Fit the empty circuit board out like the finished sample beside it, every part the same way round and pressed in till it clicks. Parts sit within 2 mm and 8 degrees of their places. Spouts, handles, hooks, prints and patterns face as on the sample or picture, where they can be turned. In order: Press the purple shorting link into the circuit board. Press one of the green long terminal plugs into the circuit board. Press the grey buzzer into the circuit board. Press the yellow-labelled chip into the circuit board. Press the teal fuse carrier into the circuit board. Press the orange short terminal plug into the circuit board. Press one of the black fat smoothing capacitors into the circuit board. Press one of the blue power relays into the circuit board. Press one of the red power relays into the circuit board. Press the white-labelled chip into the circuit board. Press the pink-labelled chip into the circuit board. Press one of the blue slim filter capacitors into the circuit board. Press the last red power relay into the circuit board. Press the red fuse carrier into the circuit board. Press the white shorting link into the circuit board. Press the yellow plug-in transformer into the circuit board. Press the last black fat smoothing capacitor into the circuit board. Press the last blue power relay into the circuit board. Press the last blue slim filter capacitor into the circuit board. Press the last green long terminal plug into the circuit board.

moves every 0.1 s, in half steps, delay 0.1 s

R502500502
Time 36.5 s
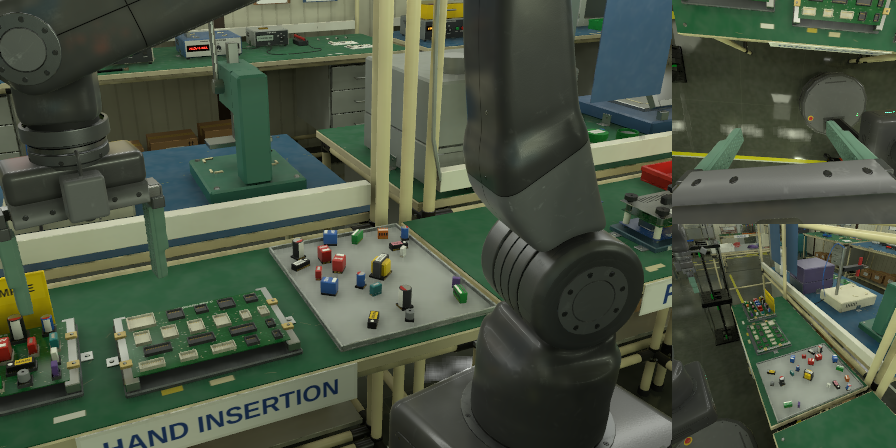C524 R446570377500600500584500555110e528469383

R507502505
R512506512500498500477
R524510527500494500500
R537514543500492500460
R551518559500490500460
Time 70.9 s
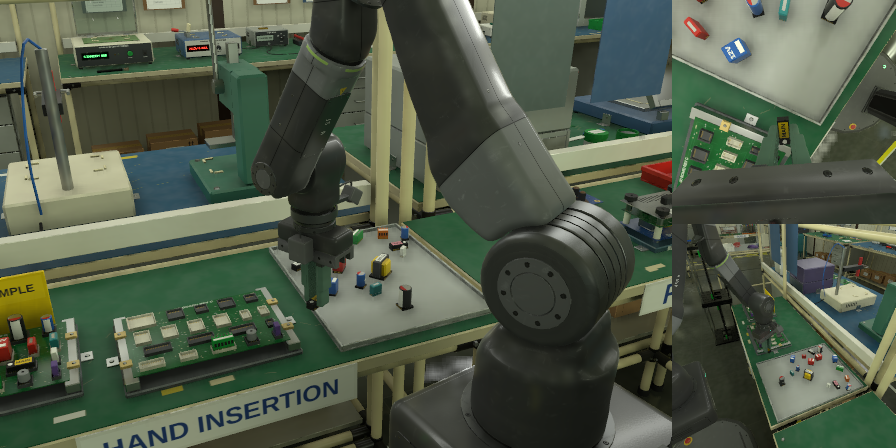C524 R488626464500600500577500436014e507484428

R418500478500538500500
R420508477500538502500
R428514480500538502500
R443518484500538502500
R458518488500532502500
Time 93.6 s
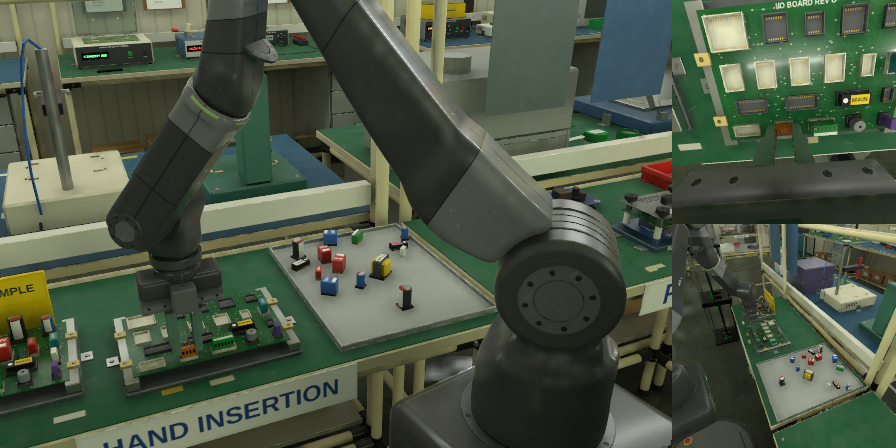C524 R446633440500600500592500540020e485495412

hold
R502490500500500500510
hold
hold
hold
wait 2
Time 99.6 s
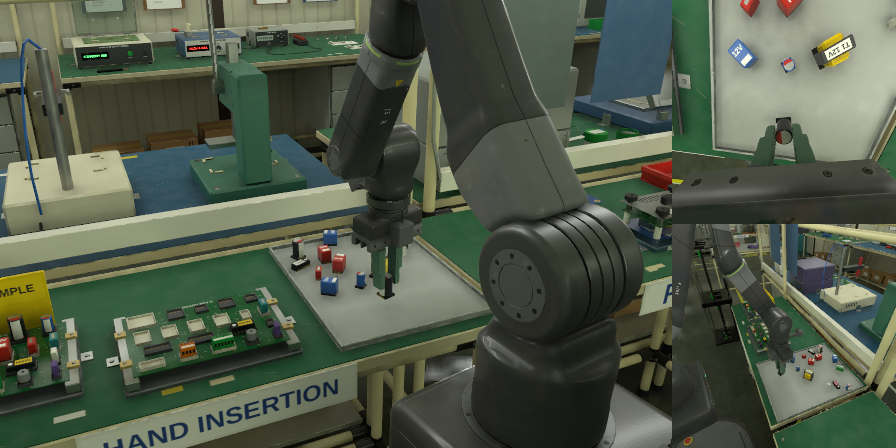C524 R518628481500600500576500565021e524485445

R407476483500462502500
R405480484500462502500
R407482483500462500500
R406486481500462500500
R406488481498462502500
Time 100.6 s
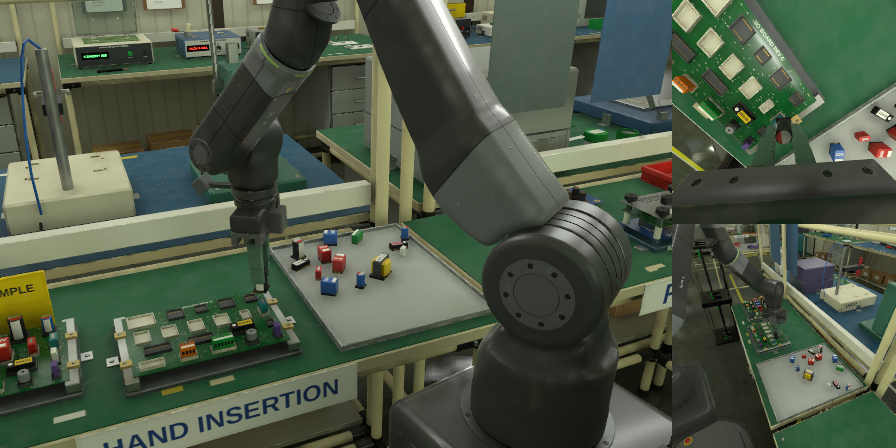C524 R464622473500600500510500600020e500489429

R407504483500462502500
R409508483500462500500
R415512484500462500500
R427514486500462502500
R444516490500464502500
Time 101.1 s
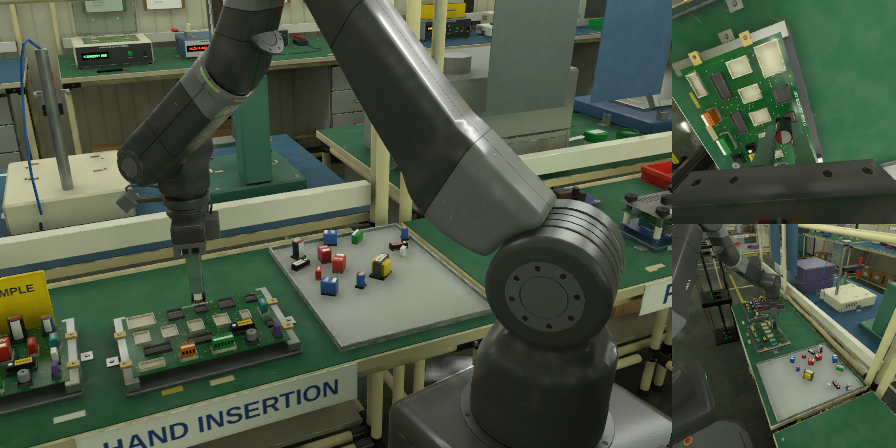C524 R440624469500600500475500597020e487498427

R463514493500472502500
R477514495500482500500
R492508497500492500500
hold
hold
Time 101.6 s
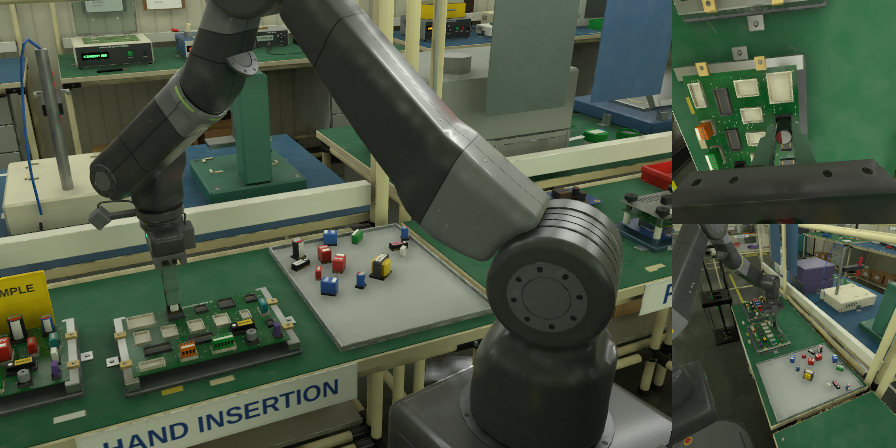C524 R434628468500600500460500592020e483502426

hold
hold
R504498501
R504496501
hold
hold
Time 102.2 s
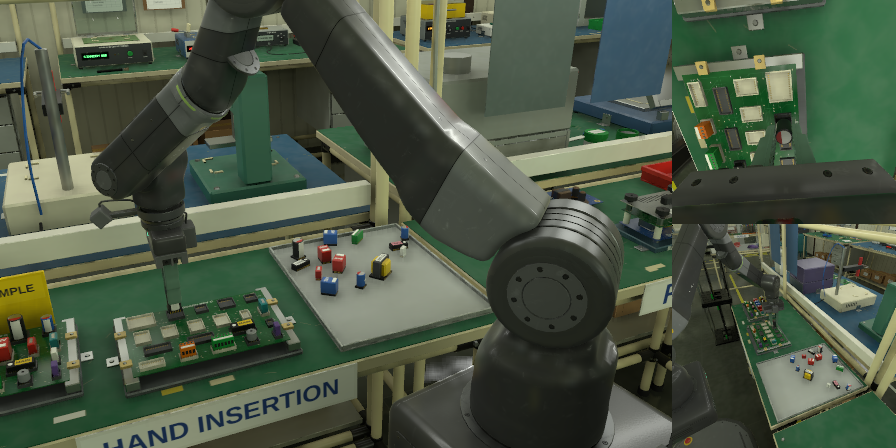C524 R435627468500600500461500592020e483502426

hold
R502504500
R504510499
R504514499
R504516499
R502520500
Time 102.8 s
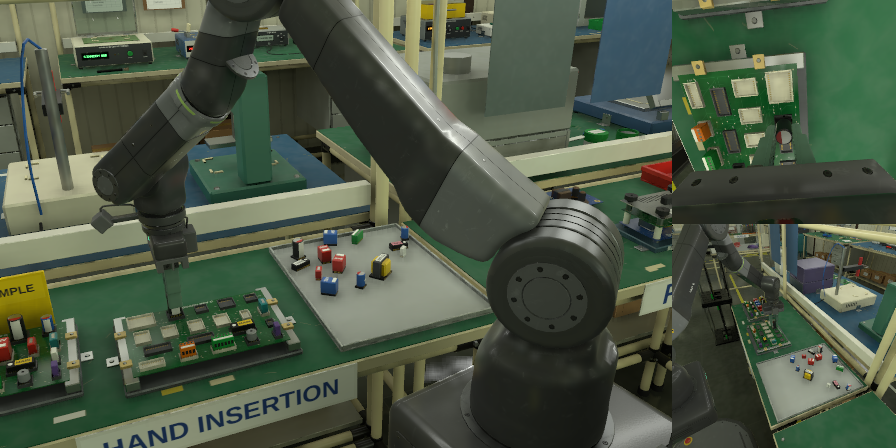C524 R435630468500600500461500592021e482503427

R502526500
R502534500
R502540502
hold
hold
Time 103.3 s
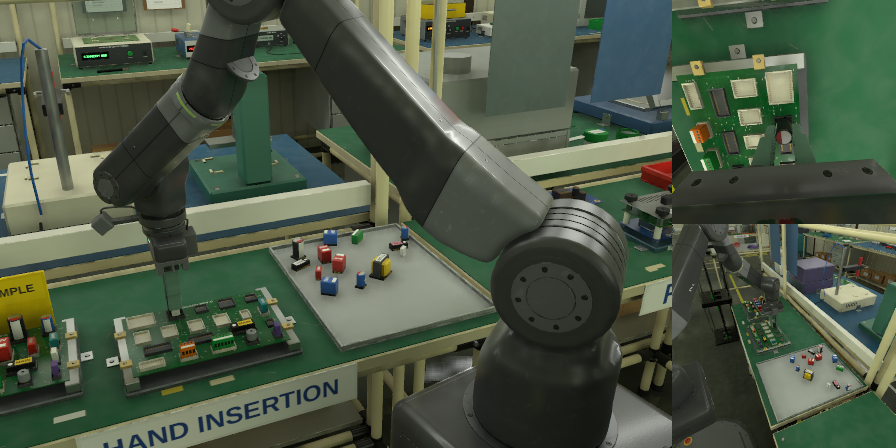C524 R435630468500600500460500592021e482504427

hold
R502514500
R502494500
R504490499
R504488501
hold
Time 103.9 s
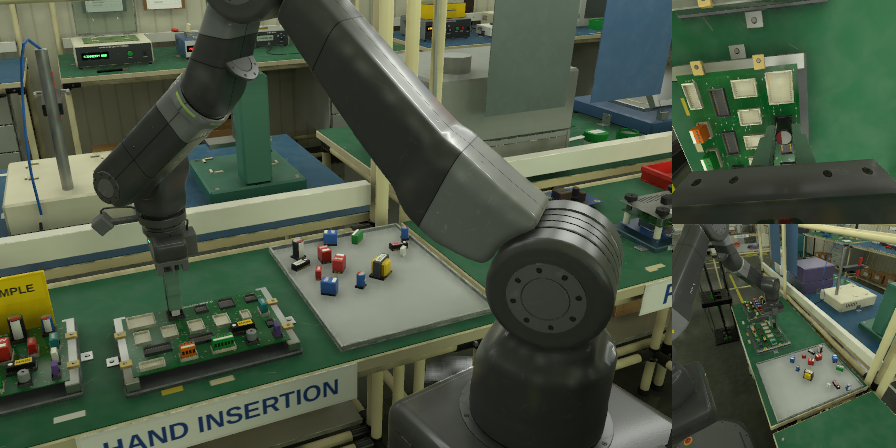C524 R435630468500600500461500592020e483503427

hold
R502488502500500500510
hold
hold
hold
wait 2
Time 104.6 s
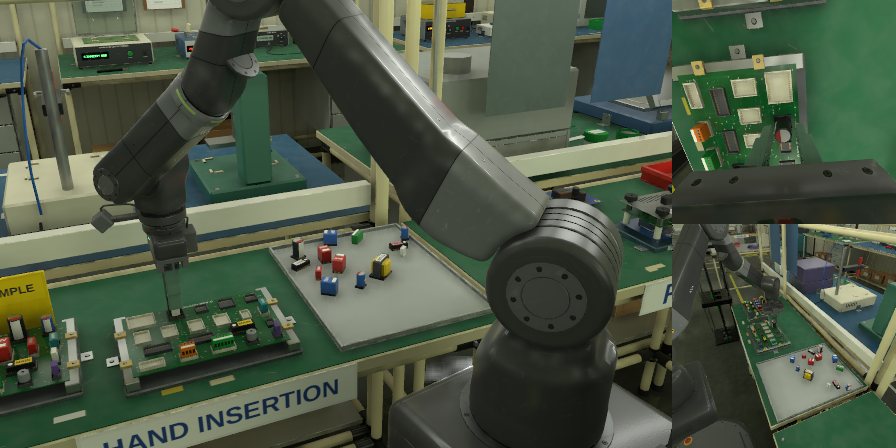C524 R435629468500600500461500592030e483502427

R502492500
R504476501
R514464510500502500500
R524462525500506500500
R539470545500508500500
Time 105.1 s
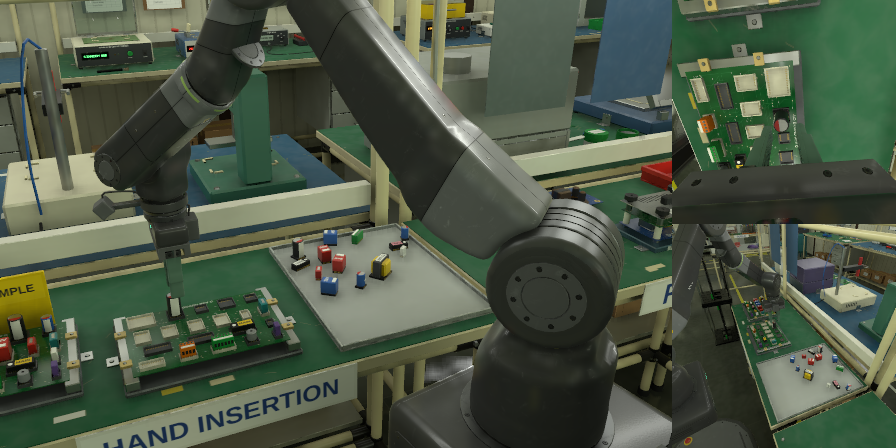C524 R437623471500600500462500593030e487499427

R552476563500510500500
R564482578500512500500
R569488583500514500500
R571494587500514500500
R571500587500514500500
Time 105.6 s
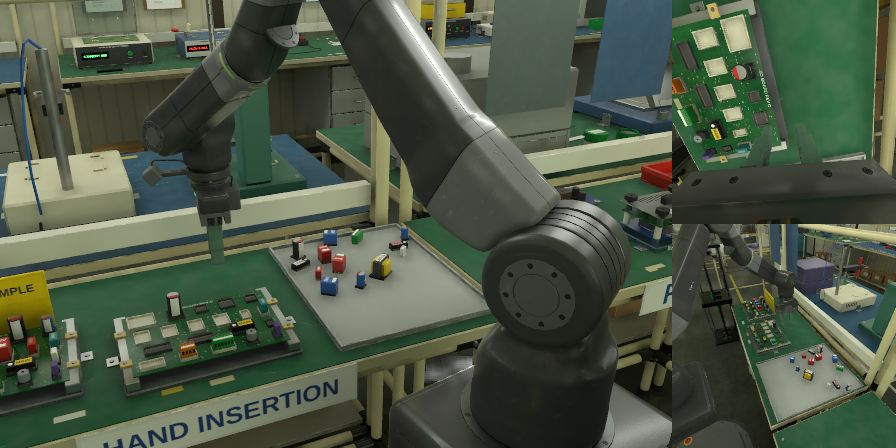C524 R453619491500600500473500596030e496497438

R571506587500514500500
R569510587500514500500
R571512587502514500500
R571514587502516500500
R571518585500516500500
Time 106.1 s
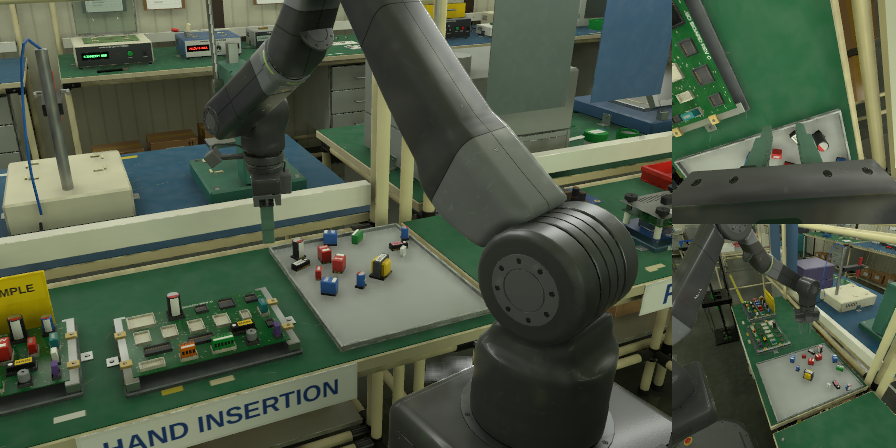C524 R472622514500600500486500599030e504501453

R569520587500514500500
R569520585502514500500
R566520581502514500500
R559520572500512500500
R549520562500510500500
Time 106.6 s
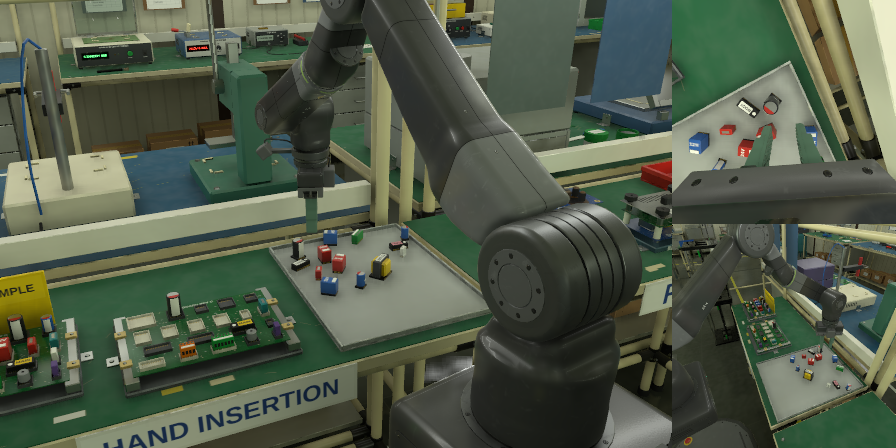C524 R490628536499600499499501600030e512511468

R537518545502508500500
R524516527
R512510512
hold
R500498500
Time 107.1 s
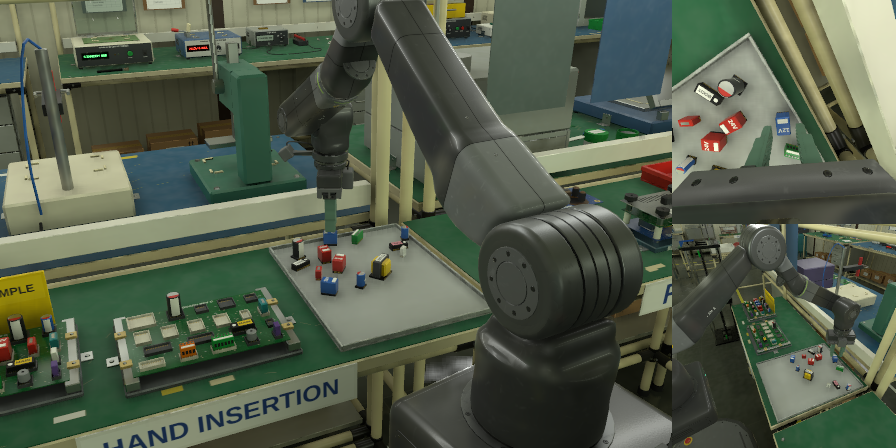C524 R496631544500600500503500600030e515516473

R500498498
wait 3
R497498496
hold
hold
R500498498
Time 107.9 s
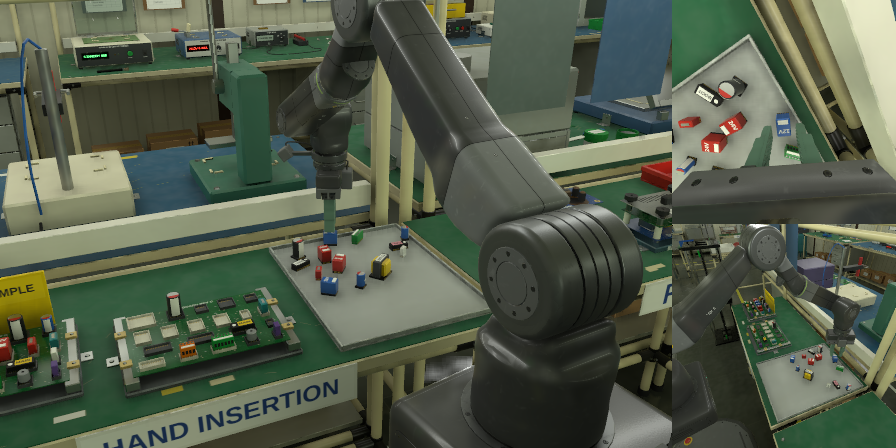C524 R496631544500600500503500600030e515516472

hold
R500500498
R502514498
R502528498
R502528498
R500520498
hold
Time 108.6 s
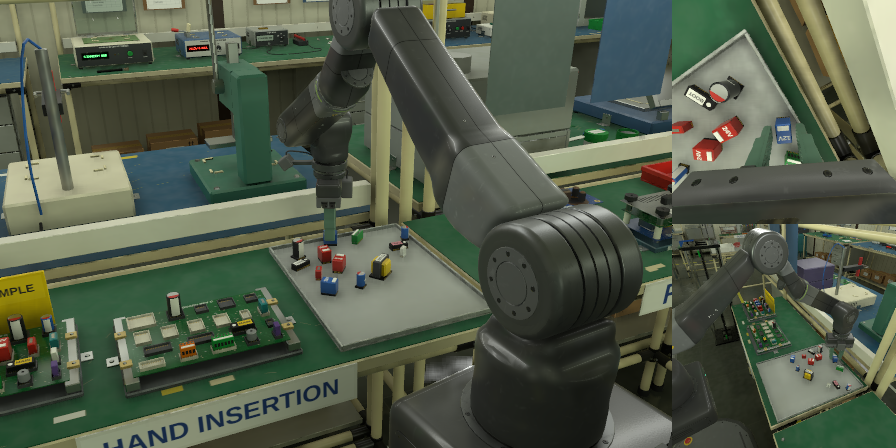C524 R496637543500600500503500600030e514519474

hold
R500498498500500500470
hold
hold
hold
R502496498
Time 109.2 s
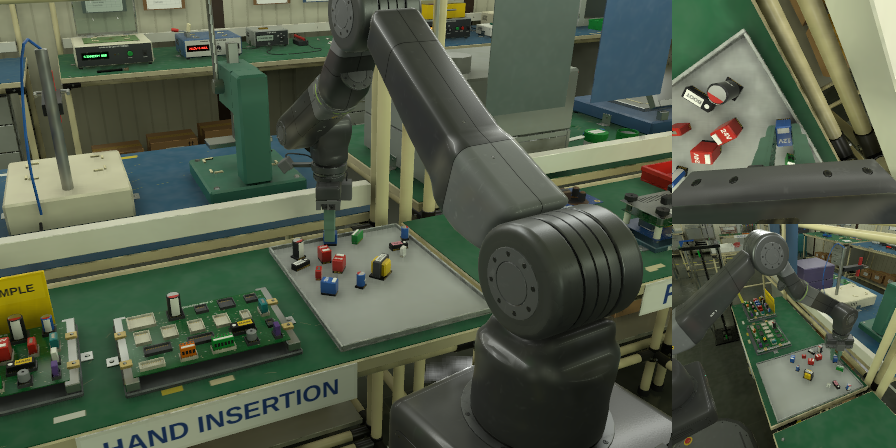C524 R496637543500600500503500600019e514519474

R497486492500492500500
R491472483500482500500
R481462468500472500500
R473458455500466500500
R464458445500462500500
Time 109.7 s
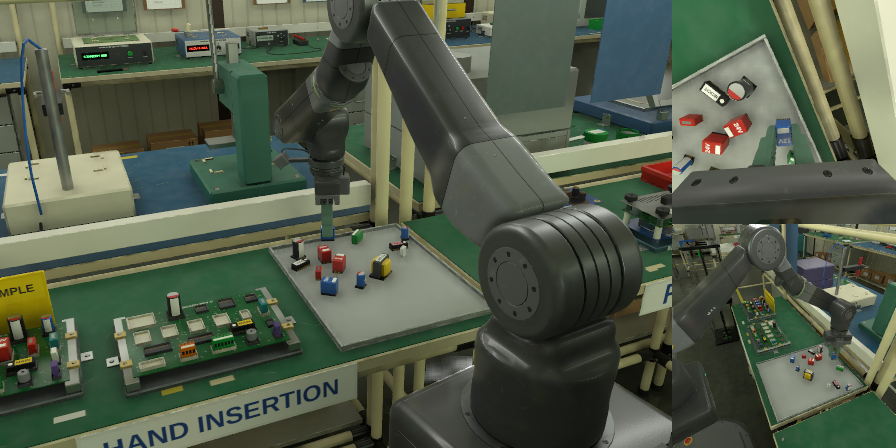C524 R493631539500600500487500599019e512512469

R458458435500460500500
R456460432500460500500
R455462430500460500500
R455464430500460500500
R455466430500462500500
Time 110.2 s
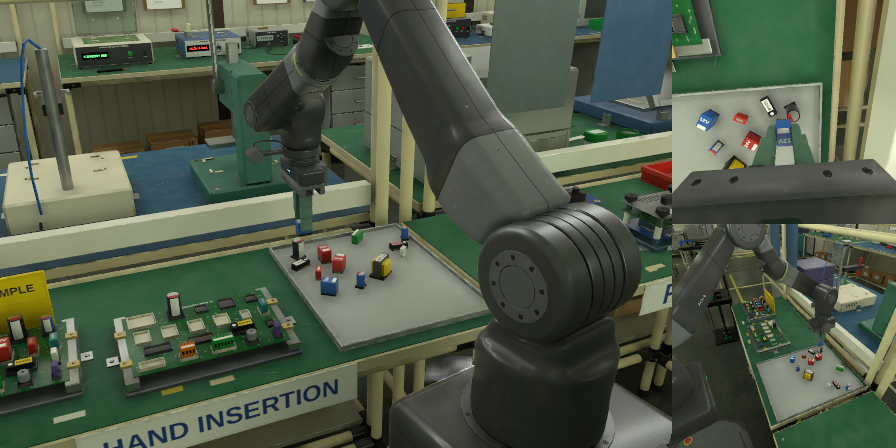C524 R481621522500600500452500588019e508501455

R456468432500462500500
R456472432498460500500
R456476432498460500500
R455480430500462500500
R455484430500462500500
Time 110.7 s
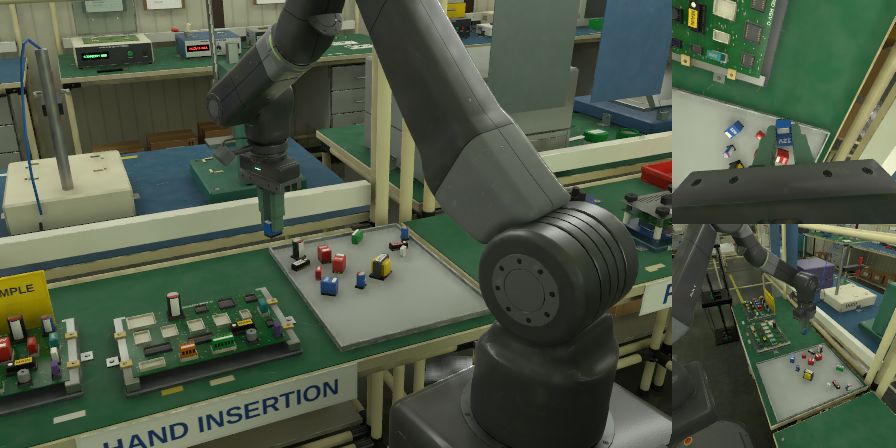C524 R468614504500600500424500565019e504494443

R456486432500460500500
R456492432498460500500
R456496432498460500500
R458500431500462500500
R458506431500462502500
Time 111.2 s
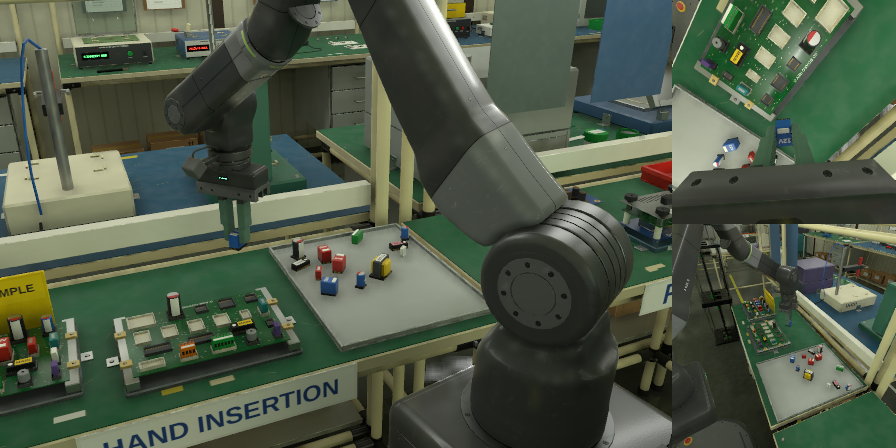C524 R457612487500600500407501536019e500491434

R458512431500460502500
R456518432500460500500
R456524432500462500500
R458530431498462500500
R461534437498460500500
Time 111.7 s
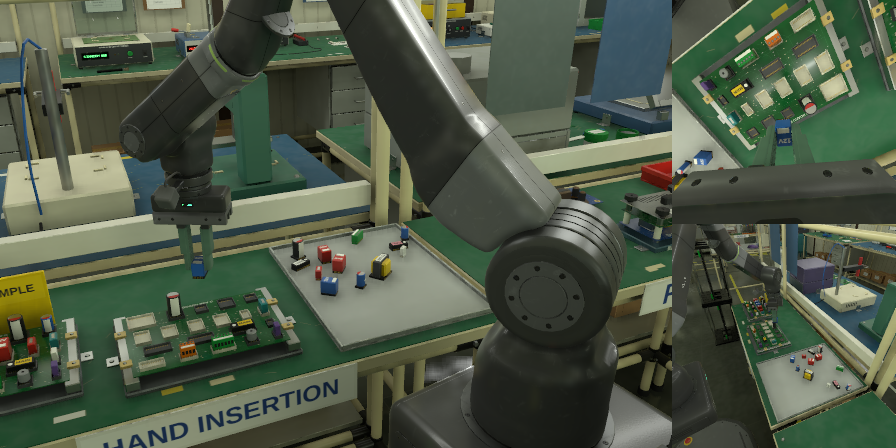C524 R443617467500600500400500497019e491493423

R466540446500460502500
R474542459500462502500
R484538470500466500500
R491528483500476500500
R499518492500488502500
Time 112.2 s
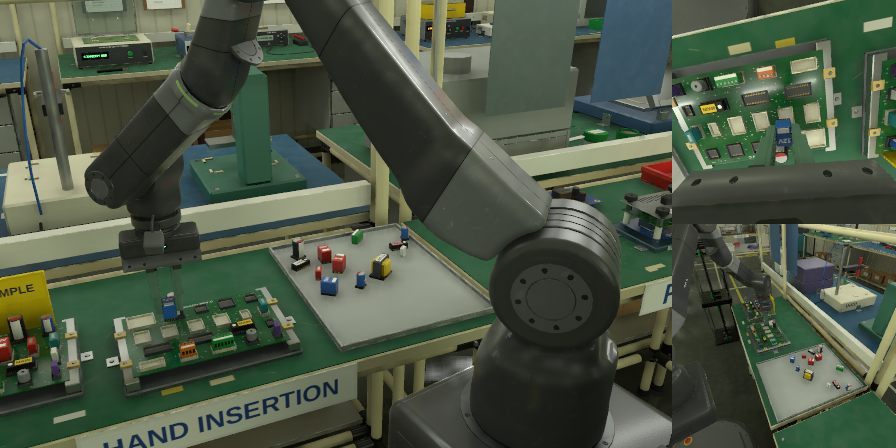C524 R435628456501600500407501464019e483499420

R502508498498496502500
hold
R502498500500500500500
hold
R502500500
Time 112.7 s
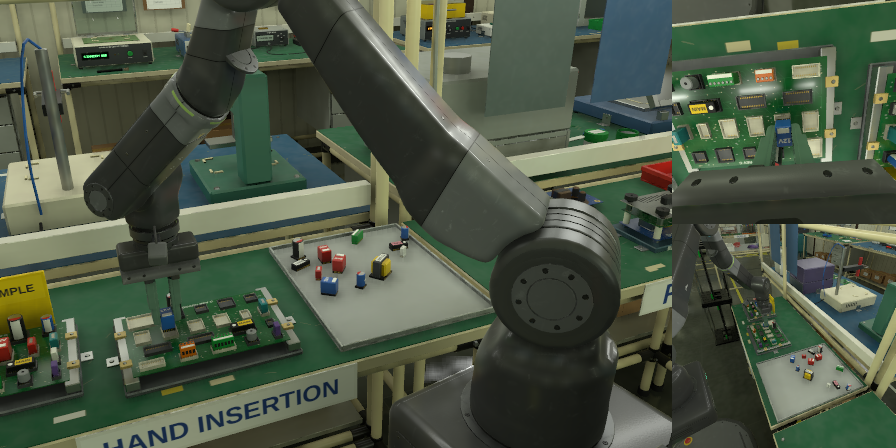C524 R435629456500600500408500461019e483499420

R504504499
R506508499
R504512497500498500500
R502514500
R502520500
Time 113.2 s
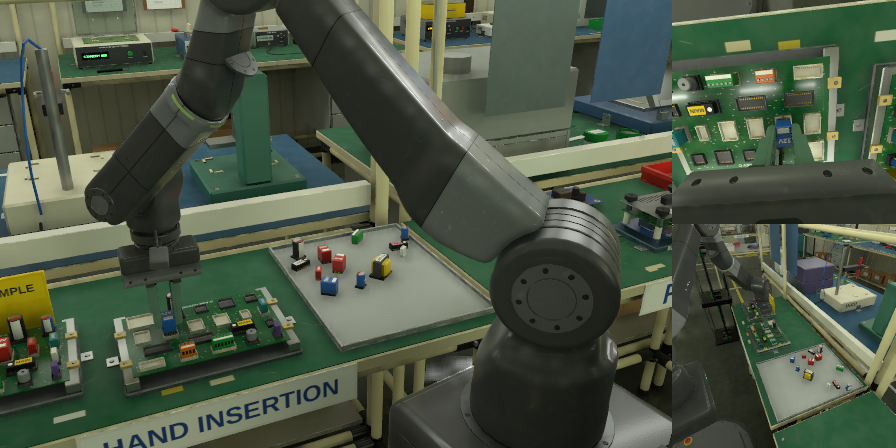C524 R436632455500600500408500460019e482501420

R502528500
R502534500
R502538500
R502540500
hold
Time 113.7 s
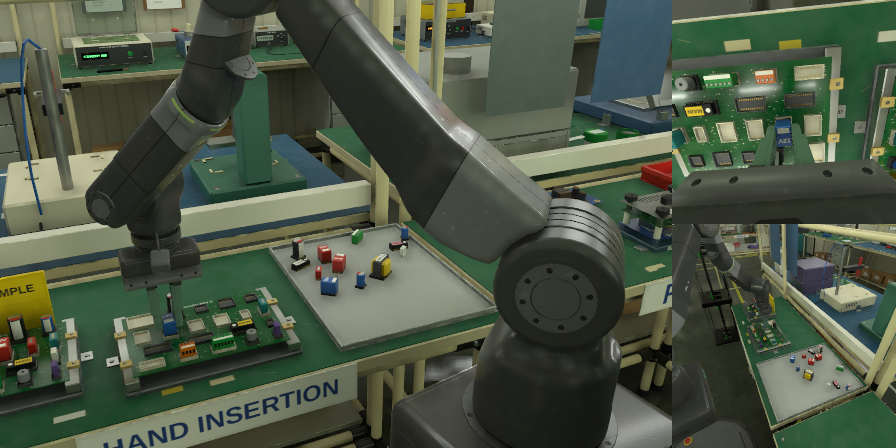C524 R436632455500600500408500460019e481501420

hold
R502514500
R502494500
R502488500
hold
hold
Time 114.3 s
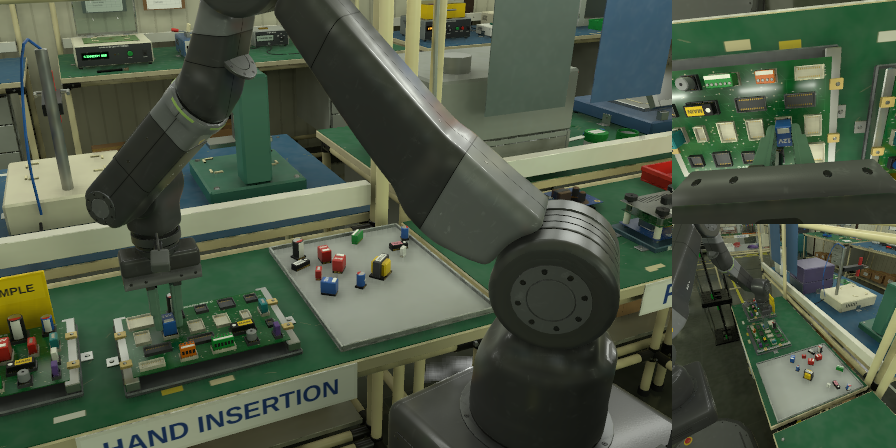C524 R436632455500600500408500460019e482501420

R502488500500500500510
hold
hold
hold
hold
R502494500
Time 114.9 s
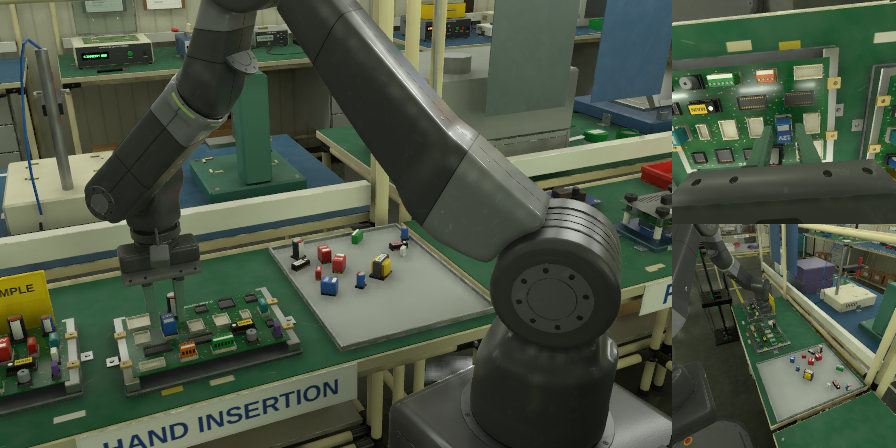C524 R435630455500600500409500460029e482500420

R504484499500502500500
R511476506
R520476515500504500500
R535480531500510500500
R549484545500516500503
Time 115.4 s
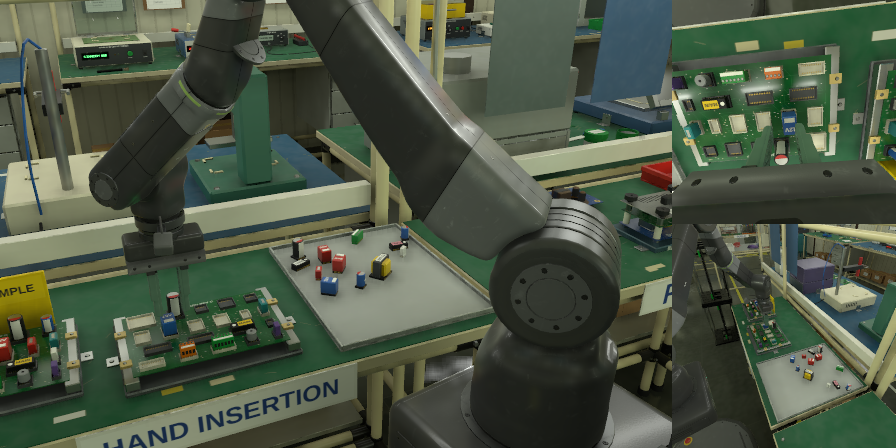C524 R439626459500600500407500464029e486496421

R563486560500518500500
R575490568500520500500
R579494573500522500500
R581496573500524500500
R581500573502524500500
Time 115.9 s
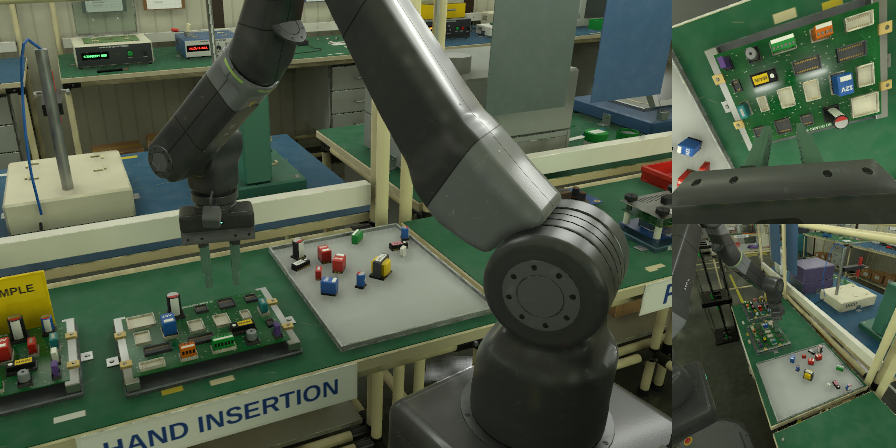C524 R458623477500600499402500482032e496493432

R581504573502524500500
R581506573500522500500
R579508573500522500500
R579510573500522498500
R579510573502524498500
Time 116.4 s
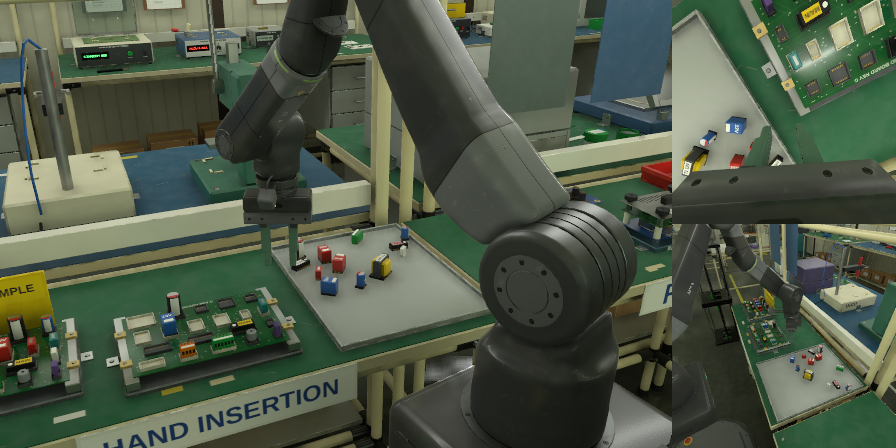C524 R480626496500600499400500504032e506494445

R577512572502522500500
R573512568500520500500
R563516558500518500500
R549516545502516500500
R532514528502510500500
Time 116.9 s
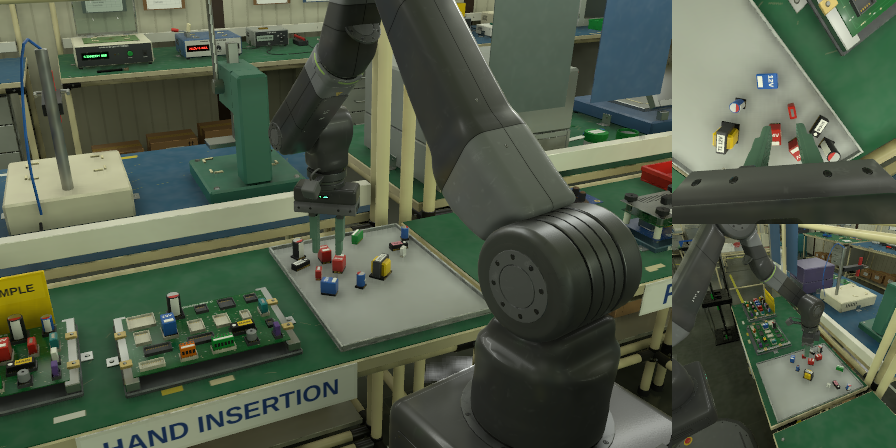C524 R498630513500600500402500522032e514499457

R520512515500506500500
R509506507
hold
hold
hold
R502516500
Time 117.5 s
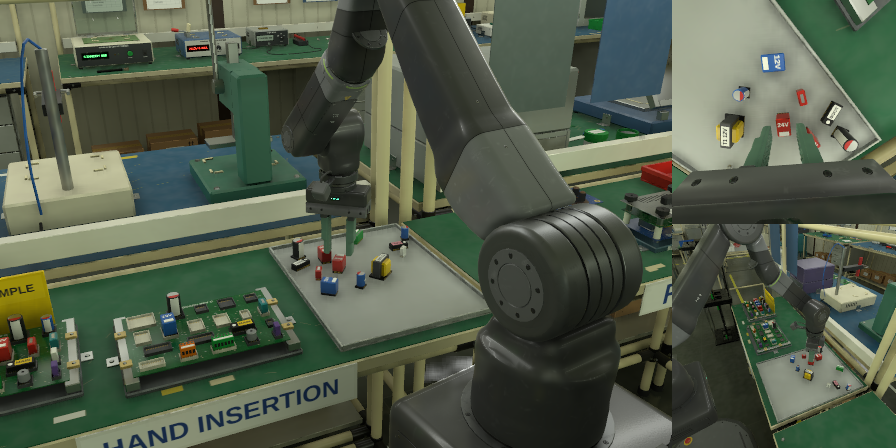C524 R500631515500600499403500524032e515500460

R502530500
R502530498
R500518498
hold
hold
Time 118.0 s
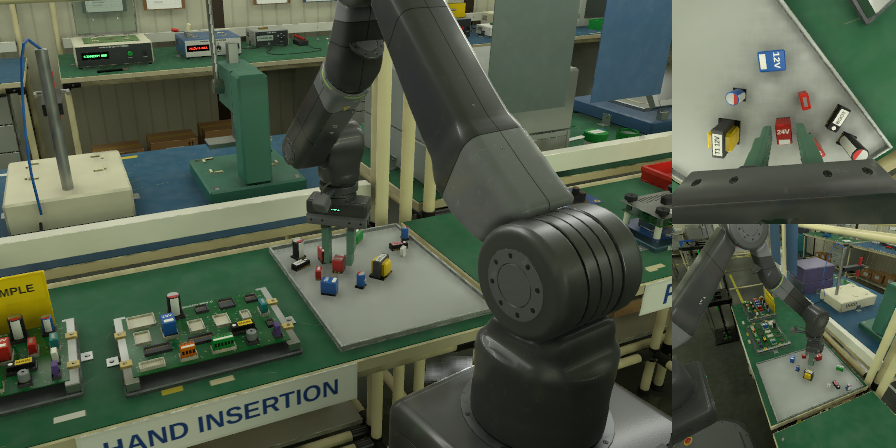C524 R500637515500600499403500524032e514504462

R502498498502498500468
hold
R500498498500500500500
hold
hold
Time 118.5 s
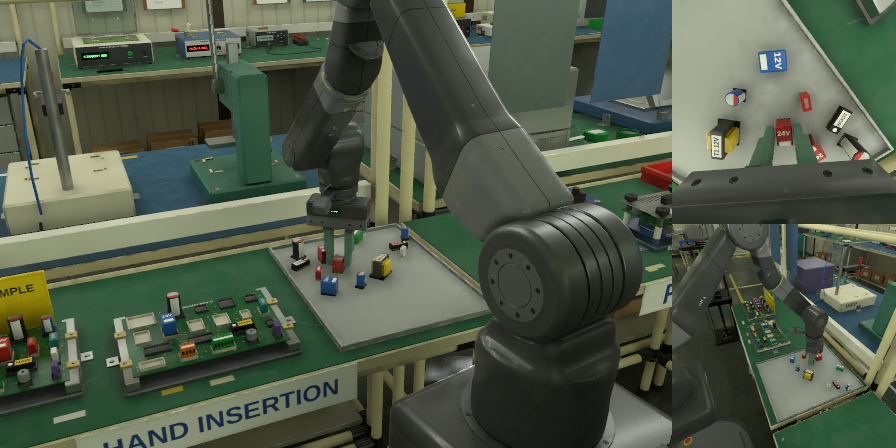C524 R500637515500600500403500524019e514504462

hold
R502498498500502500500
R500490498500508500500
R497480496500516500500
R490470489500528500500
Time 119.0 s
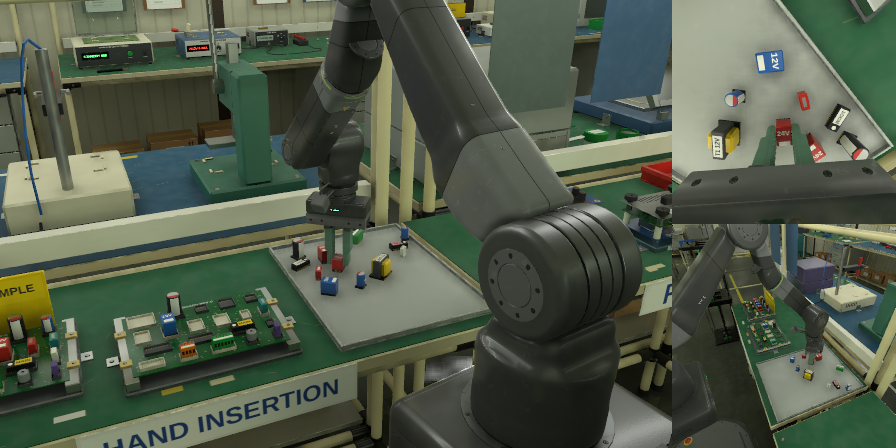C524 R500635515500600500404500530019e514502461

R483466482500536500500
R472464474500540500500
R465464467500540500500
R458464462500538500500
R455466458500538500500
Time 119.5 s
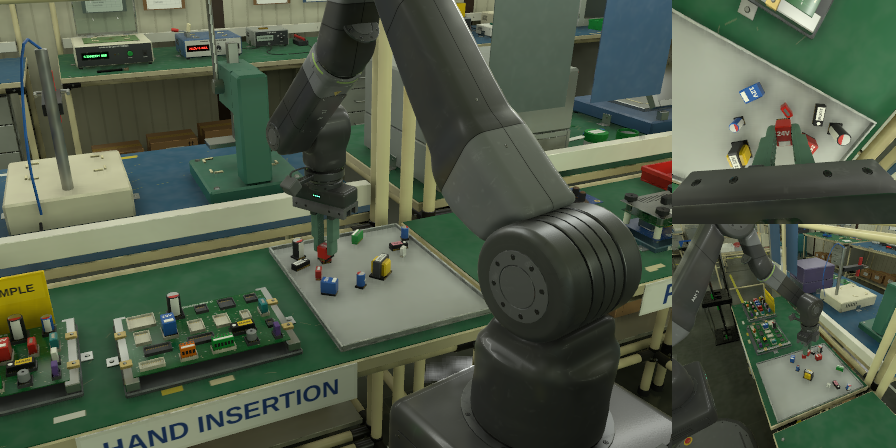C524 R492626508500600500421500561019e512496453

R455466458500540500500
R455468458500540500500
R456470460500540500500
R456474460498540500500
R456474460498540500500
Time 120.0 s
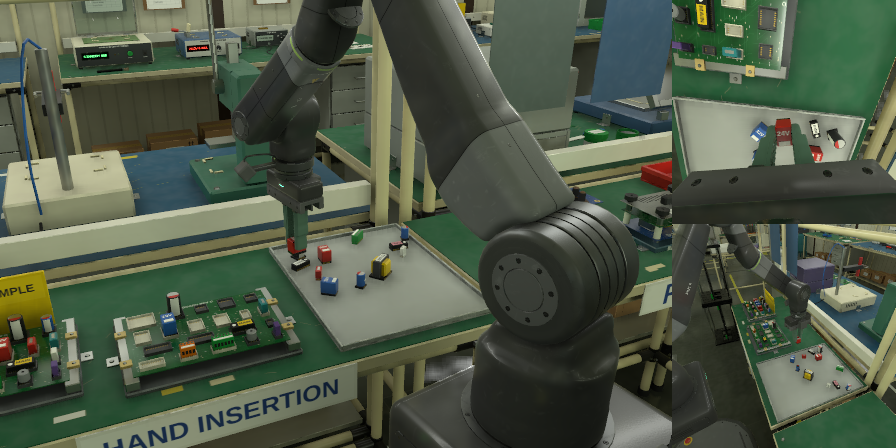C524 R480618498500600500448500586019e509491443

R455476458500540500500
R455478458500538500500
R457482458500538500500
R458484460500540502500
R456486460500540502500
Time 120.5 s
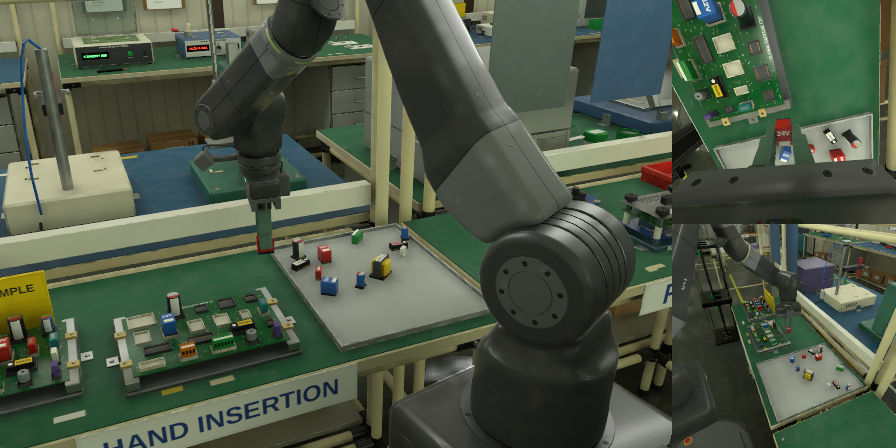C524 R467613487500600500482500598019e505488434

R456488460500540500500
R456492460500540500500
R458496460500540500500
R458498460498540500500
R456500460498540502500
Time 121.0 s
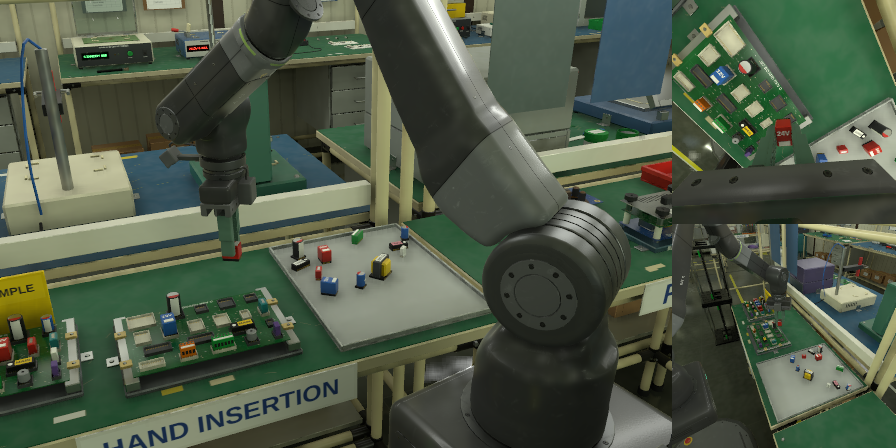C524 R455612476501600500520500598019e500488428

R455504458500538502500
R457508458500538500500
R458512460500540500500
R456514462500540500500
R458518460500540500500
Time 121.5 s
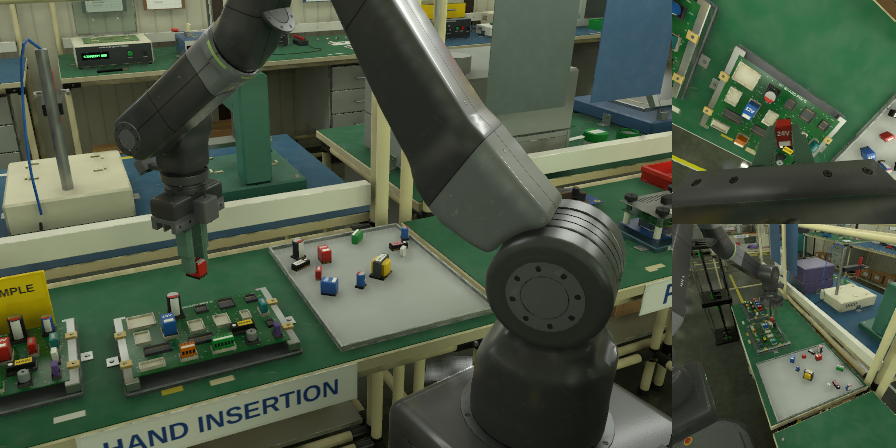C524 R443614466500600500553500585019e493491423

R458522460500540502500
R458526460500540502500
R458530460500540500500
R460534463500538500500
R467536468500538502500
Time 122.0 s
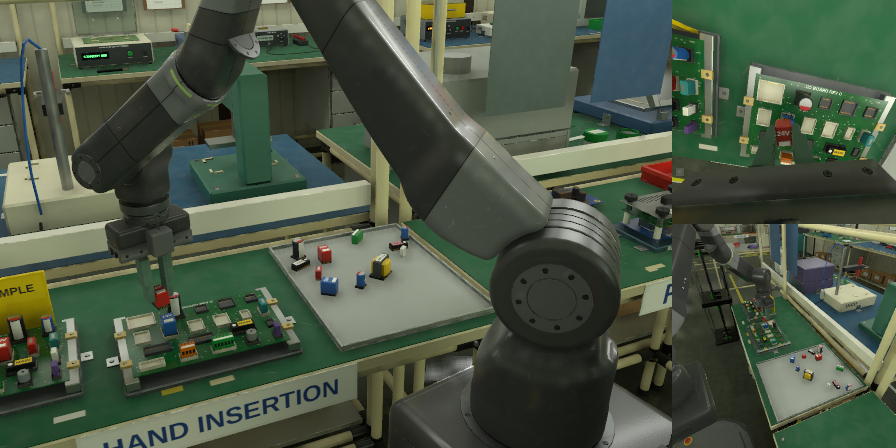C524 R430622456501600500580499560019e484498418

R476536475500536502500
R483528482498528502500
R490520489498520500500
R497508496500510500500
R502502498
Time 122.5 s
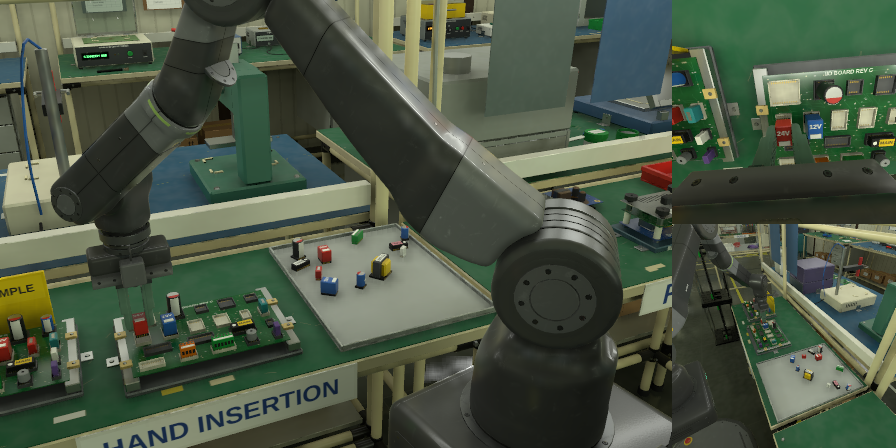C524 R426629452500600500592500540019e479503417

hold
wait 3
R504498501
hold
R504498501
hold
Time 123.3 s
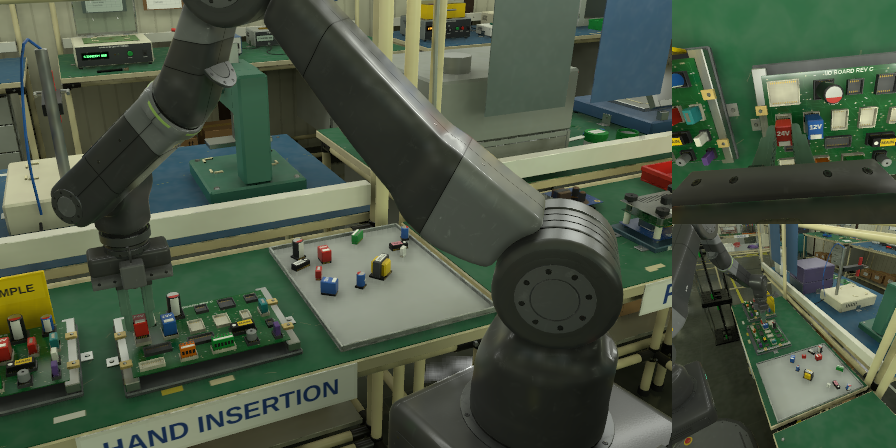C524 R426630452500600500592500540019e479503417

hold
hold
R502502500
R502508500
R502514500
R502514500
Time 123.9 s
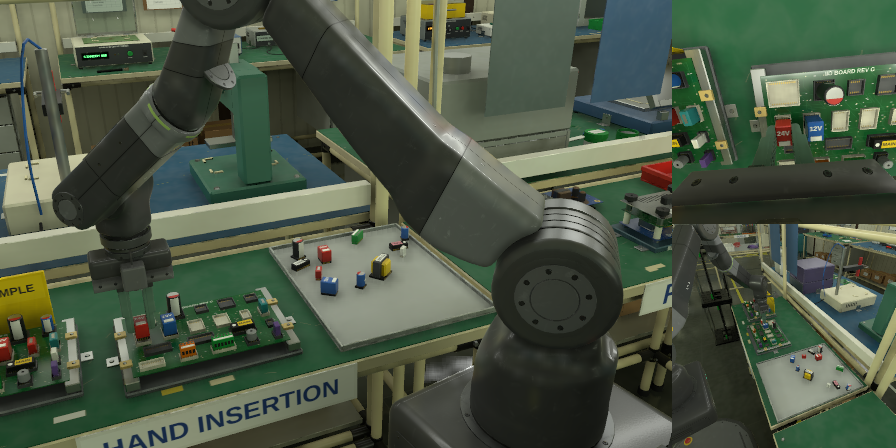C524 R426632452500600500592500540019e478504417

R502518500
R502528500
R502534500
R504540499
hold
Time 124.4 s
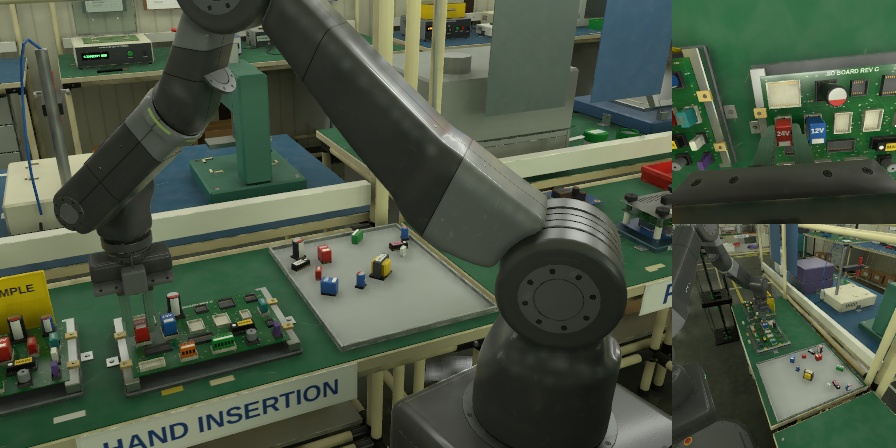C524 R426632452500600500592500540019e477505418

hold
R504516499
R504494499
R504490499
R504488499
hold
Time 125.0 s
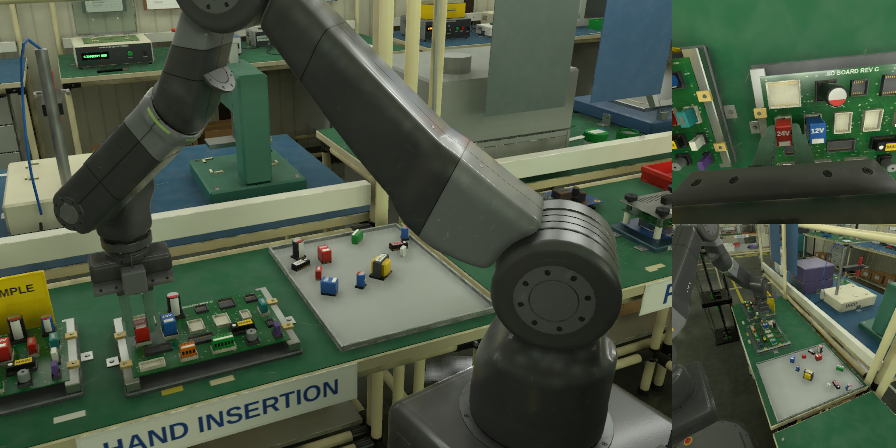C524 R426632452500600500592500540019e478504417

hold
R502488500500500500510
hold
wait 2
R504498499
hold
